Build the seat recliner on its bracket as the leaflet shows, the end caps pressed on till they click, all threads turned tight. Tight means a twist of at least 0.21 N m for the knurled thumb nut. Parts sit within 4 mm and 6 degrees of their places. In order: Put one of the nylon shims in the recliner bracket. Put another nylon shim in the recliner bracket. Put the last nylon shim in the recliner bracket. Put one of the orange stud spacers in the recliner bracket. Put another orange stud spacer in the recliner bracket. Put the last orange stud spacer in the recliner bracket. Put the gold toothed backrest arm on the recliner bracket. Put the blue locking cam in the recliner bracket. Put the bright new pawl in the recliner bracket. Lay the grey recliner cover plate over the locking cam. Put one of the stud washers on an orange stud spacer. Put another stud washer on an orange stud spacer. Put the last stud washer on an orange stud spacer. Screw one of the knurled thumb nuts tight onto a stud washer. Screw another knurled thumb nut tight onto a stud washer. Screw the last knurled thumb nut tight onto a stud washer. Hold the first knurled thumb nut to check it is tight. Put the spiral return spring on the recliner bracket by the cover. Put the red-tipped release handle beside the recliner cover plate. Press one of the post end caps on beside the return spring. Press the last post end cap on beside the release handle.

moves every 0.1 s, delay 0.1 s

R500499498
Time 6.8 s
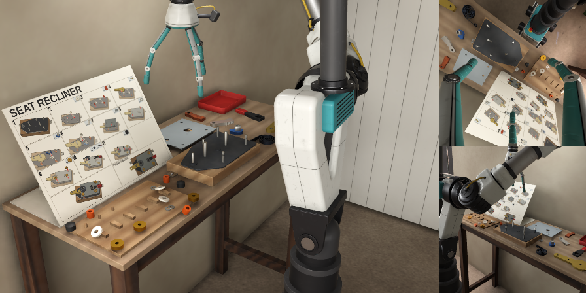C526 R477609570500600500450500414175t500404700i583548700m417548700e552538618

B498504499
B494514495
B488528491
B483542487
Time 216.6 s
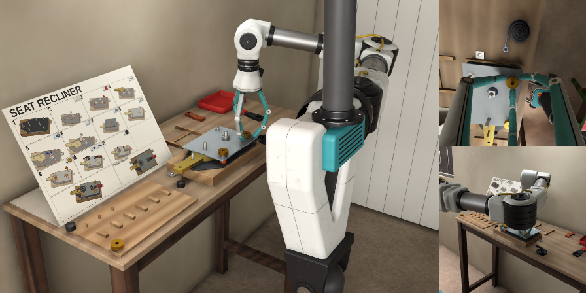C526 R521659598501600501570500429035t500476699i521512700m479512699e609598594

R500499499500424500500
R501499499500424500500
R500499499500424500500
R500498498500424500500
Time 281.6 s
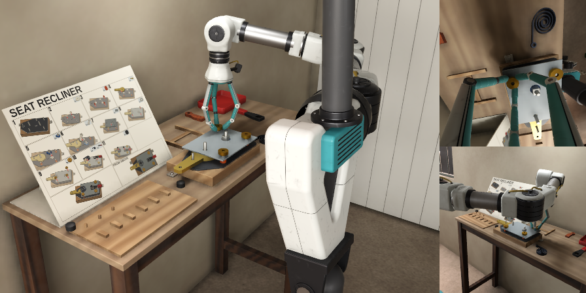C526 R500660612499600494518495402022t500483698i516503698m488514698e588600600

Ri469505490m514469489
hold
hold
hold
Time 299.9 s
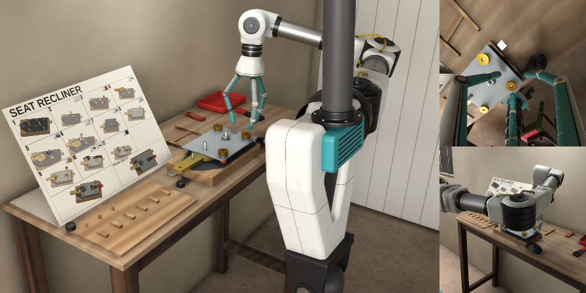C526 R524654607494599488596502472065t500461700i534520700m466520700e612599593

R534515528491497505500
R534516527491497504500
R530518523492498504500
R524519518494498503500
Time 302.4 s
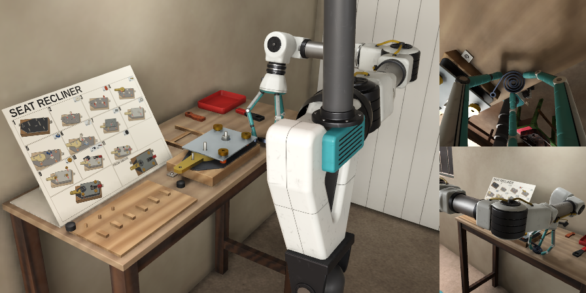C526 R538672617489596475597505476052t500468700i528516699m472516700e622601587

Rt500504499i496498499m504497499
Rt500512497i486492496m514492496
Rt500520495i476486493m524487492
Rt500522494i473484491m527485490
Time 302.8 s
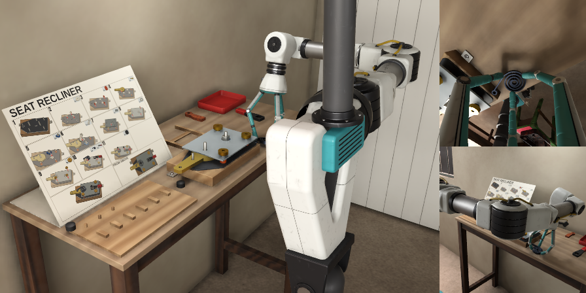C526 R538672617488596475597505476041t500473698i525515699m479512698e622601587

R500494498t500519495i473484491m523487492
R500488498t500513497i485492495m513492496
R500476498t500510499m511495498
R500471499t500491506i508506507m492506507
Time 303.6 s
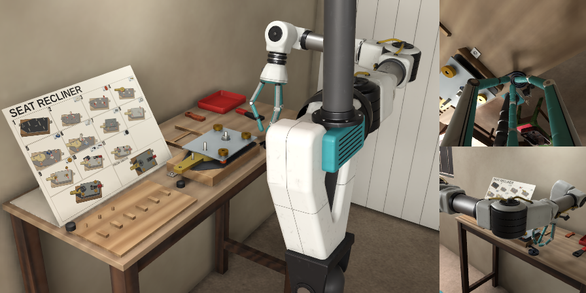C526 R538663617488596475597506476010t500488700i510506700m491505700e622600588

Rt500506500i495497500m505497500
Rt500502500i499499500m501499500
R501500497502502499500t500493500i506503500m493504500
R502502494505505498500t500487500i512507500m488507500
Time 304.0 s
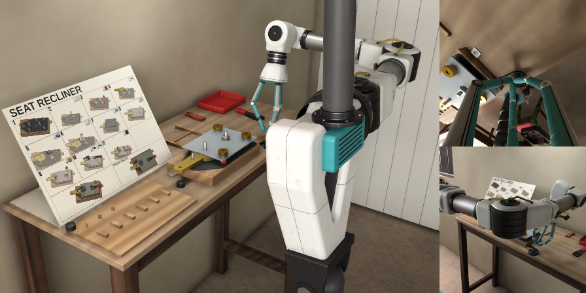C526 R538663617488596475597505475005t500490700i508505700m493504700e622600588

R503503491507507497500t500483500i515509500m484509500
R504504489508509496500t500483500i516509500m484509500
R504504489509509495500t500483500i515509500m484509500
R503505489509509495500t500487500i512507500m487508500
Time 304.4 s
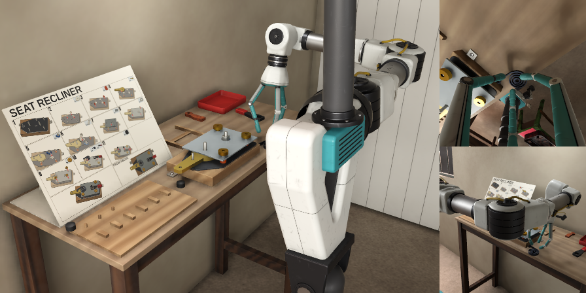C526 R539665615491598484595503467050t500468700i527516700m473515700e625599586

R503505489509509495500
R503505489508510495500
R504505490508510495500
R503505490508510494500
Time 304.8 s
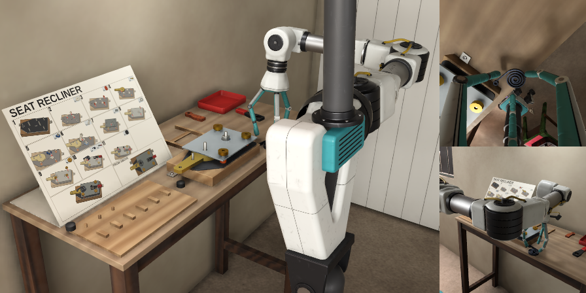C526 R540667613495600494591502458066t500461700i534520700m465520700e627599585

R503503491507507495500i501500500
hold
hold
hold
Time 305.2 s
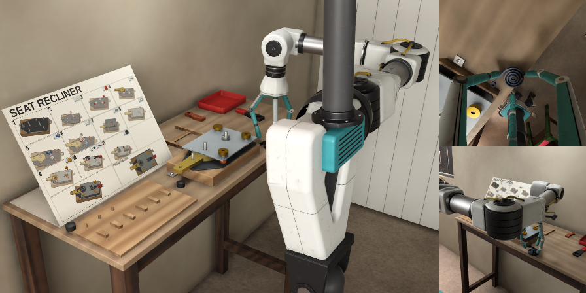C526 R541668611500600500588500452067t500461700i534520700m465520700e627599585

R500499499500501500500
hold
hold
R500499498500501500500
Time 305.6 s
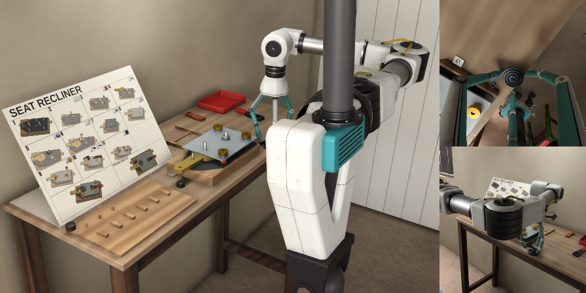C526 R541668611500600500588500452067t500461700i534520700m465520700e627599585

R500501499500507500500
R500503500500513500500
R500505501500516500500
R501506501500515500500
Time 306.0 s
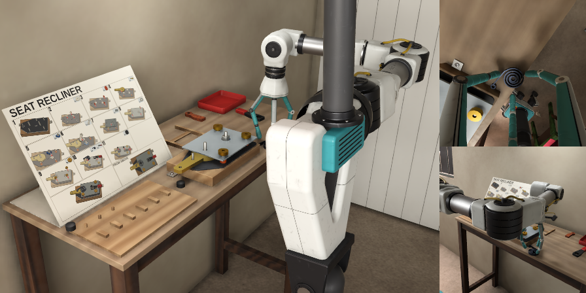C526 R541670612500600500582500443067t500461700i534520700m465520700e626599585

R501509500
R501511499
R500509499500502500500
R500505499
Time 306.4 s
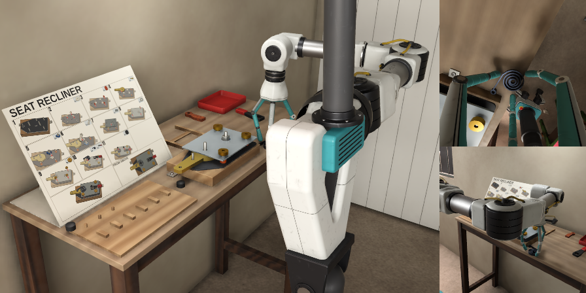C526 R542673612500600500577500436067t500461700i534520700m465520700e627599585

hold
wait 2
Rt500505500i495498500m505497500
hold
Rt500506500i495498500
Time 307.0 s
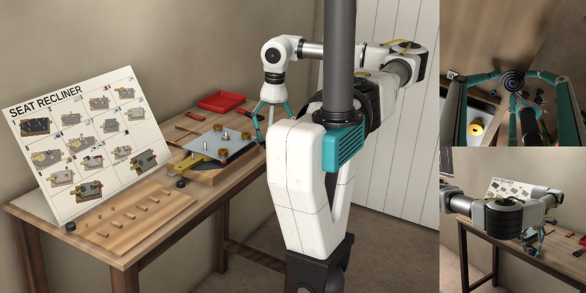C526 R542674612500600500577500436062t500463700i533519700m467519700e626599585

Rt500506500i495497500m505497500
Rt500506500m505497500
Rt500501500i495497500m505497500
Ri499499500m501500500
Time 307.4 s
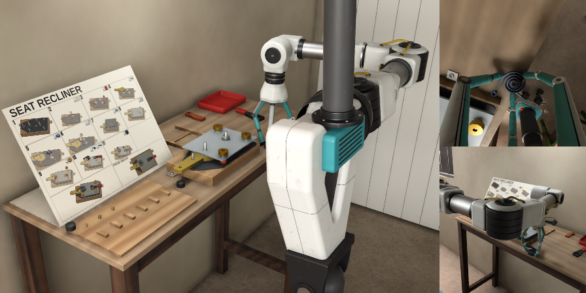C526 R542673612500600500577500436052t500468700i527516700m471517700e626599585

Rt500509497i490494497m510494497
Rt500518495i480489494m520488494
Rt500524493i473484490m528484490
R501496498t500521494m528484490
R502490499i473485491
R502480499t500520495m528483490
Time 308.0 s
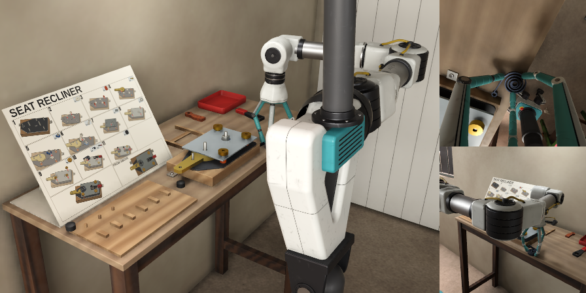C526 R542673612500600500577500436047t500472698i526515699m473516699e627599585

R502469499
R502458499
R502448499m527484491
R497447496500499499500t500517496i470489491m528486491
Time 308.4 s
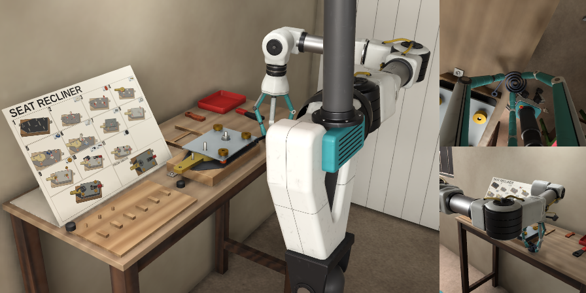C526 R542664612500600500577500436046t500475698i528512699m471514699e627598585

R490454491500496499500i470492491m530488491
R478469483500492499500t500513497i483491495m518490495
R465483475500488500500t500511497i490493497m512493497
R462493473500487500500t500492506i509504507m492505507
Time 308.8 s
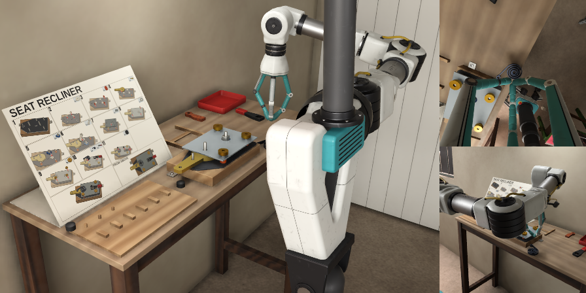C526 R538651610500600500580500440000t500493694i504502693m495502693e621598589

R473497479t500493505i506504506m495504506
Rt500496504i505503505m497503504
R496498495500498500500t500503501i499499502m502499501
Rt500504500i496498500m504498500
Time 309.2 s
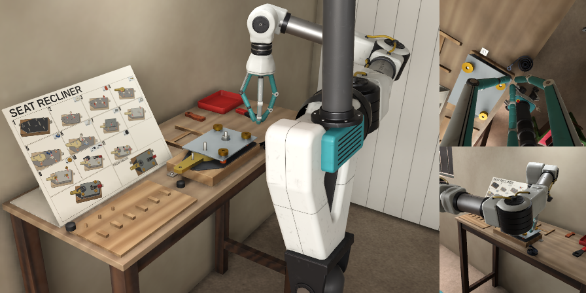C526 R530650604500600500585500448011t500487699i510506699m491505699e615599592

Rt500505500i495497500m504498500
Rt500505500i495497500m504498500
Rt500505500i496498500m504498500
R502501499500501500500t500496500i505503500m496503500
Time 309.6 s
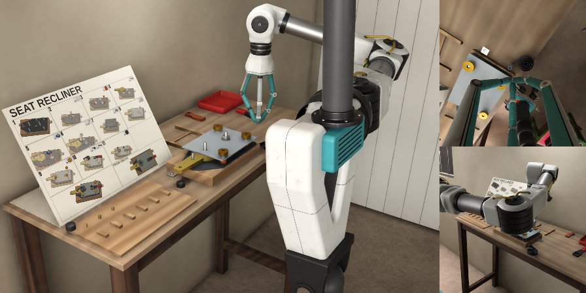C526 R530650604500600500586500448000t500493700i505503700m494503700e615599592

R506507501500504500500t500489499i510506499m491506499
R510514504500507500500t500484500i514508500m486508500
R514519506500509500500t500483500i515509500m484509500
R515522507500510500500t500483500i515509500m484509500
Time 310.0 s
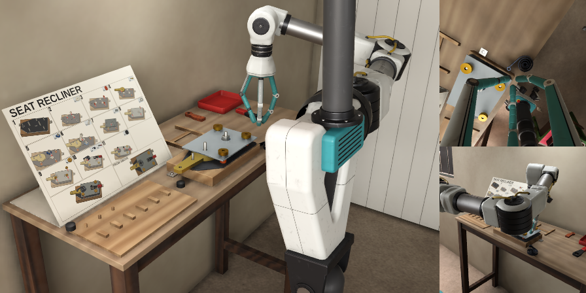C526 R532653605500600500583499444027t500480699i517510700m484510700e617599590

R515523507501511500500t500483500i515509500m485509500
R515523507501511500500i511506500
R516523507501511500500
R516523507500511500500t500499500m498501500
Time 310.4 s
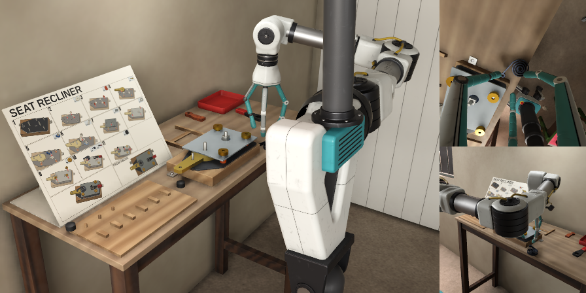C526 R536660608501600500576500435065t500461700i533519700m467520700e623599587

R515522507500510501500
R513518506500509501500
R508512503
hold
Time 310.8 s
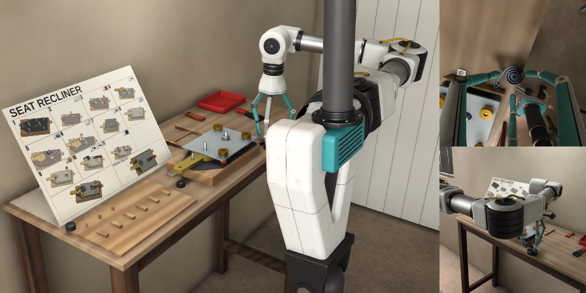C526 R541667610500600500568500427067t500460700i535520700m466520700e627598585

R501501499
hold
hold
R500504499
R500510500
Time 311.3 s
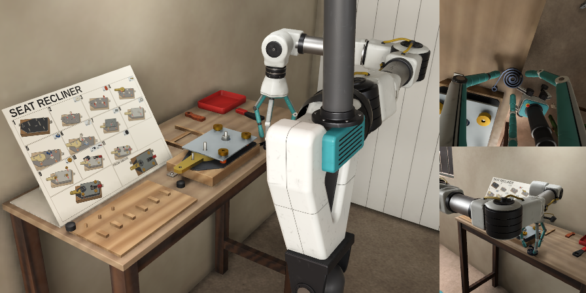C526 R542669610500600500567500426067t500460700i535520700m466520700e627598585

R501513500
R500512500
R500508499
hold
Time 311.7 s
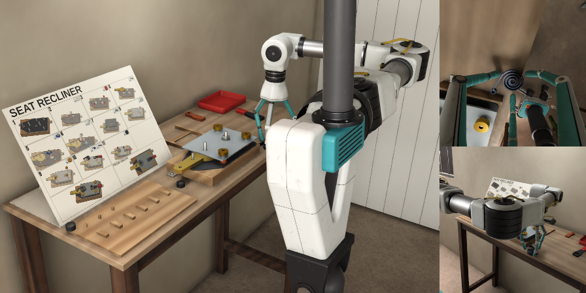C526 R542673611500600500567500426067t500460700i535520700m466520700e627599585

hold
hold
hold
Rt500505500i495497500m504497500
hold
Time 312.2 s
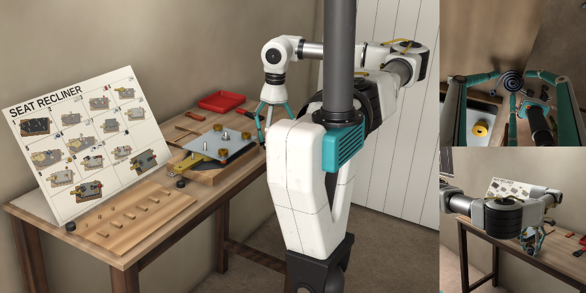C526 R542674611500600500567500426065t500461700i534519700m466520700e627599585

Rt500505500i495497500m504497500
Rt500505500i495497500m505497500
Rt500505500i495497500
Rt500505500i495497500m505498500
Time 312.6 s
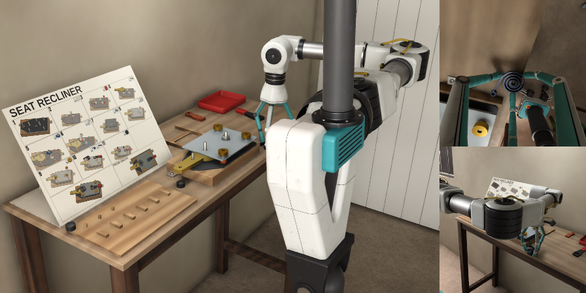C526 R542674611500600500567500426052t500467700i528516700m471516700e627599585

Rt500504499i494497498m506497498
Rt500512497i484491495m516491496
Rt500519494i475485491m525485491
Rt500521494i473484491m527483491
R501495499t500519495
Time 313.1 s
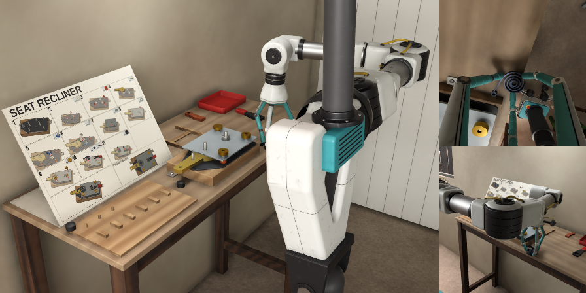C526 R542674611500600500567500426048t500470699i526515699m473516699e627599585

R502489499i474485491
R503477499m527484491
R503463499
R502450499
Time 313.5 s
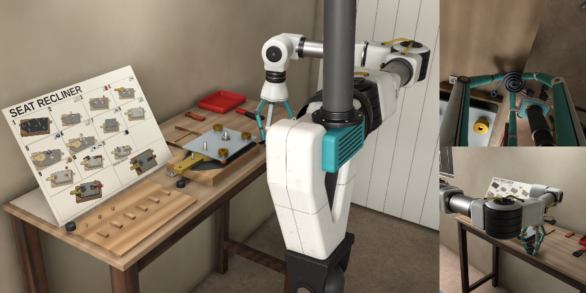C526 R542670611500600500567500426048t500471699i525515699m473516699e628598584

R500442498
R492446493500497499500
R480460485500492499500
R466476476500485499500
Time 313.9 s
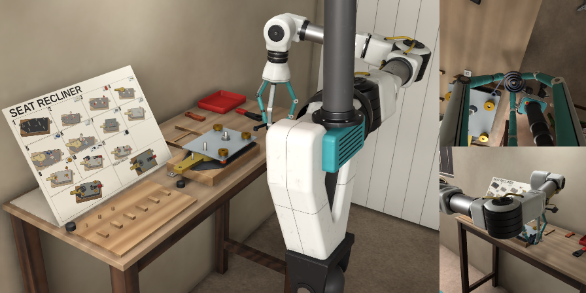C526 R541653610500600500568500427048t500471699i525515699m473516699e624598586

R452489467500479500500
R443495461500476500500e451506524
R439499458500474500500i473486491
R437500457500473500500
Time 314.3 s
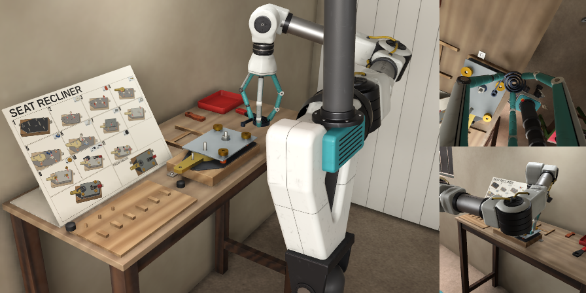C526 R526650601500600500583500444048t500471699i525515699m473516699e609600594

R437500456500472500500
R438501457500473500500
R439501458500474501500
R446500462500477501500
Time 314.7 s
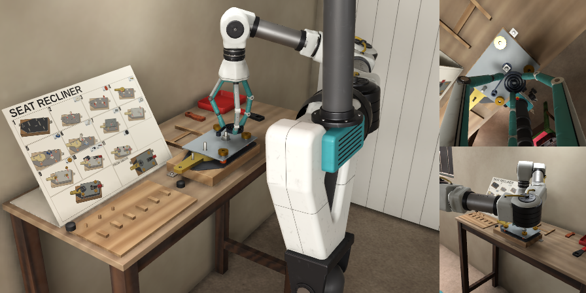C526 R506651588501600500596499471048t500471699i525515699m473516699e587602600

R456500469500481501500
R470499478500486501500
R484499487
hold
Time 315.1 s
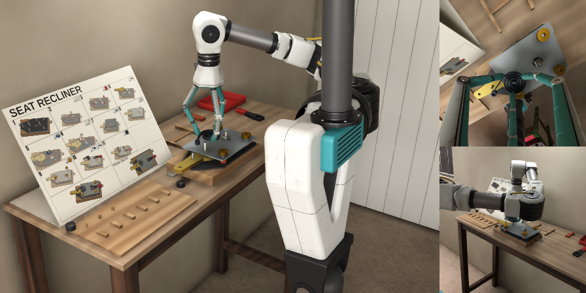C526 R492651579500600500600500491048t500471699i525515699m473516699e573603601

hold
hold
hold
R498504498500499500500i473486491m528484490
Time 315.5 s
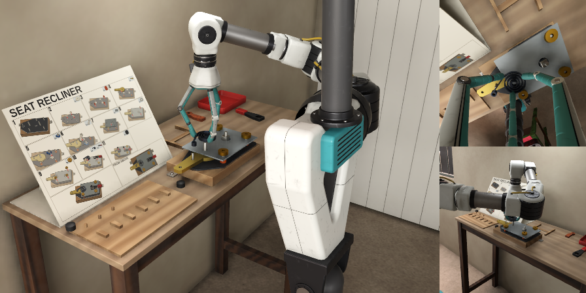C526 R491651579500600500600500493048t500471699i525515699m473516699e573603601

R496509498500498500500
R496513499
R498513499
R500512499
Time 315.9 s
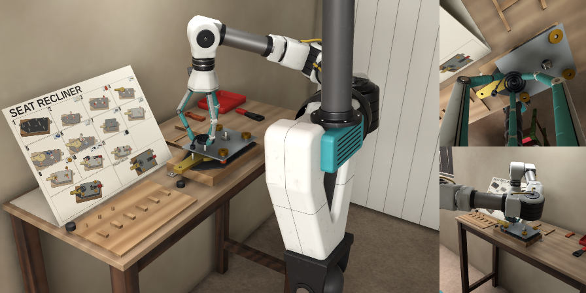C526 R490655579500600500600500495048t500471699i525515699m473516699e573605601

R501511498
R500511498
R500511498
R501508498501500500500
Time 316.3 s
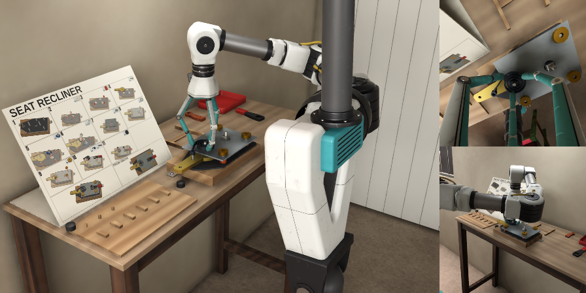C526 R490659579500600500600500495048t500471699i525515699m473516699e573606601

hold
Ri473487491m528485490
R500499499
hold
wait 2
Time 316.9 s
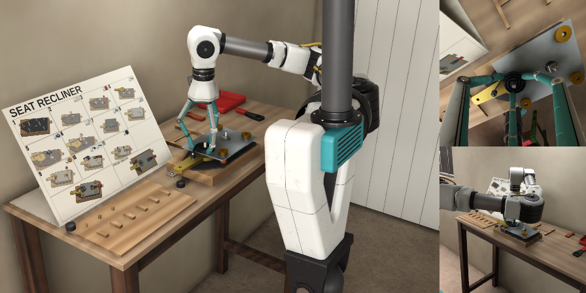C526 R490660579500600501600500495048t500471699i525516699m473516699e573607601

R500499498t500513497i480490494m521489494
Rt500504499i493496498m507496498
Rt500499500i501500500m499500500
Rt500499500i501501500m499500500
Rt500499500i501501500m499501500
Rt500498500i501501500m498501500
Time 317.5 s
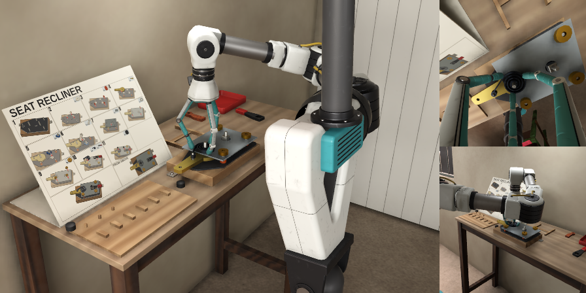C526 R490660579500600501600500495053t500468699i528517699m471517699e573607601

Rt500495500i505503500m495503500
Rt500495500m495503500
Ri504502500m495502500
Rt500498501i502500500m497501501
hold
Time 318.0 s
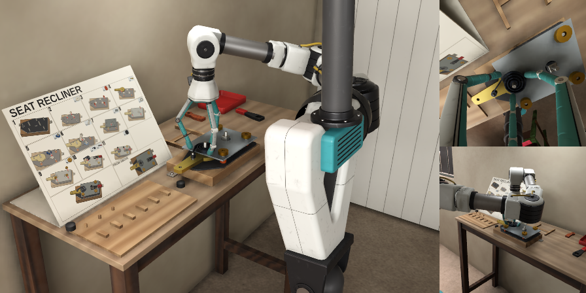C526 R490660579500600501600500495064t500462700i533519699m466520700e573607601

Rm498501501
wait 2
R501489501
R503480505500499500500t500503500i498499500m502499500
R509475518500498500500t500505500i496498500m505497500
R517478531500496500500t500505500
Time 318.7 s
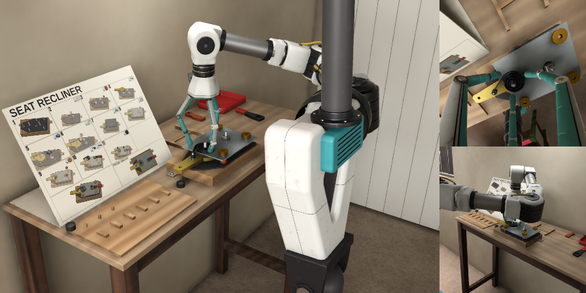C526 R491656580500600500600500496060t500465700i531518699m467519700e574605601

R523484546500495500500t500504500i496498500m505497500e533490499
R527489554500494500500t500503499m504498499
R529494559500493500500t500510498i489493498m512493497
R530497560500493500500t500499500i499499500m501499500
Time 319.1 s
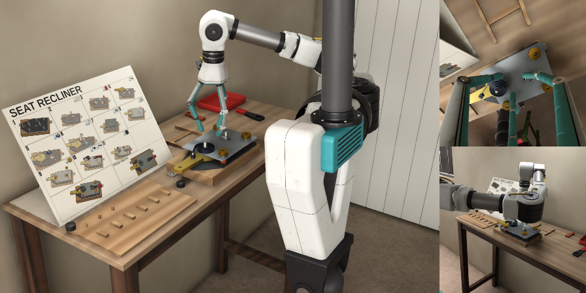C526 R499652596500600500600500502046t500471699i526515699m474515699e585603601

R530500561501493500500t500497501
R531503561501492500500t500495501i505503501
R530508560501492500500
R530511560501492500500
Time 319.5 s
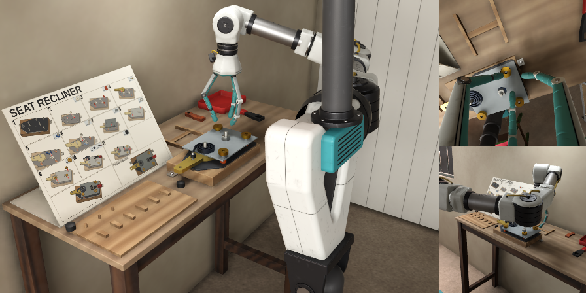C526 R509653616500600500599500510050t500469699i527515699m473515700e593602599

R530514559501493500500
R530516559501493500500
R530517559501494500500
R529517559501494500500
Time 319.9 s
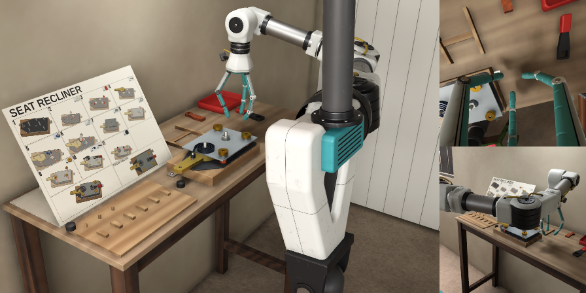C526 R518658635500600499598501518050t500469699i527515699m473515700e598603598

R529517559501493500500
R529517558501493500500
R528517556501493500500
R527516553501494499500
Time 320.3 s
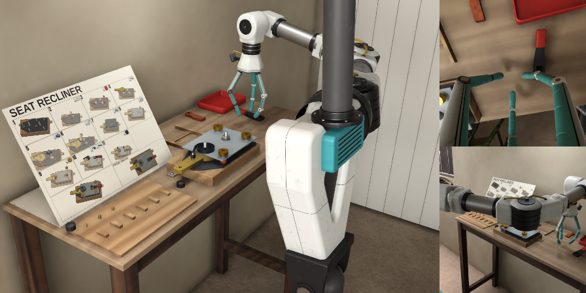C526 R528664654500600499597501525050t500469699i527515699m473515700e597604598

R522513543501495500500e486498503
R517509532501496500500e486499503
R511504519
hold
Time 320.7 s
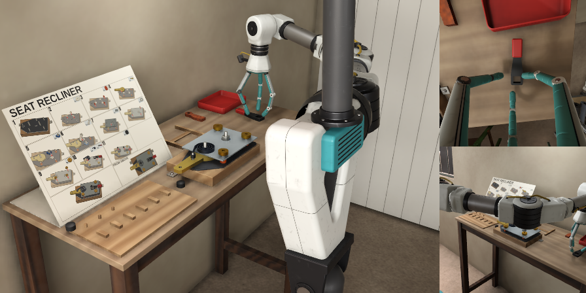C526 R534668667499600499595501530050t500469699i527515699m473515700e593604599

R502500502
hold
hold
hold
R501504498501500499500
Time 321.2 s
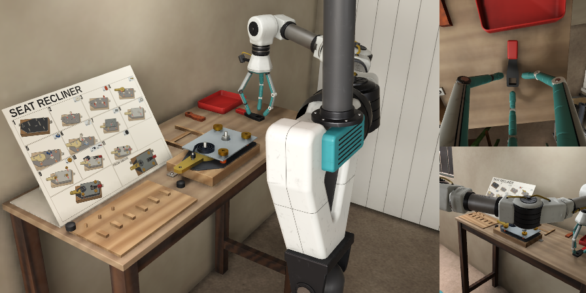C526 R534669668500600500595500531050t500469699i527515699m473515700e593604599

R501509497
R501512498501501499500
R500511498
R500507498
